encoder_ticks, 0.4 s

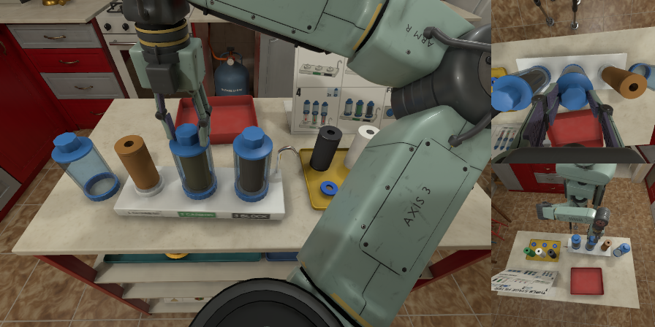R joints 35 118 -59 113 -51 104 83, 520 190 209, -1 0 -100, -14 99 0, 50. Torso joints 605. Base. Head 13 48. Camera 233 17 473, 65 15 -74, 22 -98 0
2451,3389,1379,3333,1469,3229,2988,50,605,0,0,2048,2192,2594

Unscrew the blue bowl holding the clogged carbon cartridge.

2455,3392,1378,3335,1471,3223,3536,50,605,0,0,2048,2190,2593
